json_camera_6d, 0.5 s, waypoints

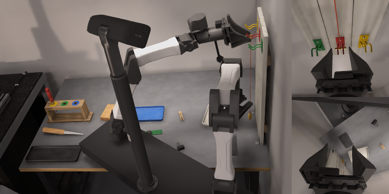R 323 99 1442, 15 79 60, -68 -36 64, 75. L 406 -240 1426, 94 -15 -31, 15 -64 76, 51. Camera 1263, -17 -77 -61
{"right": {"position": [0.323, 0.099, 1.442], "rotation": [-0.716, 0.505, -0.482, -0.681, -0.356, 0.640], "gripper": 0.075}, "left": {"position": [0.406, -0.240, 1.426], "rotation": [0.307, 0.755, 0.580, 0.146, -0.639, 0.755], "gripper": 0.051}}

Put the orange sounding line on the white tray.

{"right": {"position": [0.323, 0.099, 1.442], "rotation": [-0.716, 0.505, -0.482, -0.681, -0.355, 0.640], "gripper": 0.075}, "left": {"position": [0.419, -0.237, 1.425], "rotation": [0.309, 0.756, 0.576, 0.135, -0.635, 0.761], "gripper": 0.051}}
